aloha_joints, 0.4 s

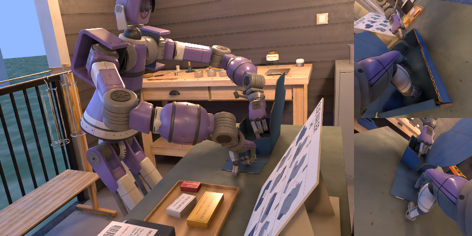R joints 79 48 -74 74 112 -54 -69, 525 -189 -1, 2 9 -100, 23 97 9, 30, tips 15 16 107, 16 78 107, 6 43 74, -10 40 66. L joints 94 39 -95 87 96 -38 -45, 531 75 18, 17 3 -98, -15 99 0, 39, tips 16 -9 124, 15 -82 125, 6 -43 74, -10 -40 66. Torso joints 469. Base. Camera 763 -1093 468, -43 86 -28, 90 41 -11
[1.647, 0.687, -1.659, 1.515, 1.668, -0.668, -0.792, 0.41, 0.016, -0.009, 0.124, 0.015, -0.082, 0.125, 0.006, -0.043, 0.074, -0.010, -0.040, 0.066, 1.383, 0.833, -1.293, 1.291, 1.953, -0.947, -1.202, 0.31, 0.015, 0.016, 0.107, 0.016, 0.078, 0.107, 0.006, 0.043, 0.074, -0.010, 0.040, 0.066, 0.469, 0.000, 0.000, 0.000]

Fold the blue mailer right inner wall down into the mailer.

[1.619, 0.678, -1.652, 1.482, 1.689, -0.657, -0.839, 0.37, 0.013, -0.013, 0.124, 0.016, -0.083, 0.125, 0.006, -0.043, 0.073, -0.010, -0.040, 0.066, 1.386, 0.819, -1.296, 1.287, 1.945, -0.944, -1.191, 0.31, 0.016, 0.016, 0.107, 0.016, 0.077, 0.107, 0.006, 0.043, 0.075, -0.010, 0.040, 0.066, 0.467, 0.000, 0.000, 0.000]
